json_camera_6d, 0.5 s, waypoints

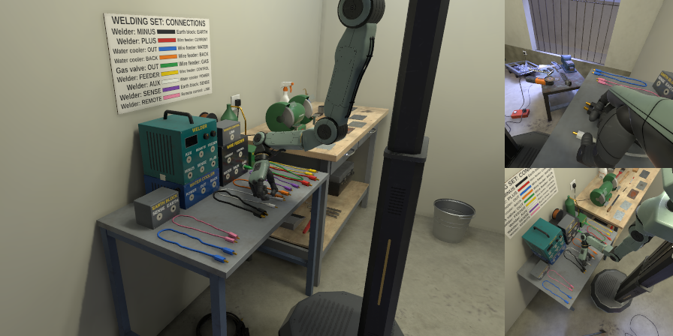R 76 127 1423, 36 93 10, -56 30 -77, 15, tips 22 33 129, 23 80 130, 8 52 90, -13 49 79. Base. Camera 1480, 0 -93 -37
{"arm": {"position": [0.076, 0.127, 1.423], "rotation": [0.747, -0.226, -0.625, -0.557, 0.301, -0.774], "gripper": 0.015, "thumb": [0.022, 0.033, 0.129], "index": [0.023, 0.080, 0.130], "middle": [0.008, 0.052, 0.090], "ring": [-0.013, 0.049, 0.079]}, "base": [0.000, 0.000, 0.000]}

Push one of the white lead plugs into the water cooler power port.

{"arm": {"position": [0.075, 0.147, 1.432], "rotation": [0.737, -0.221, -0.639, -0.571, 0.302, -0.763], "gripper": 0.013, "thumb": [0.023, 0.032, 0.129], "index": [0.023, 0.079, 0.130], "middle": [0.008, 0.052, 0.090], "ring": [-0.013, 0.049, 0.079]}, "base": [0.000, 0.000, 0.001]}
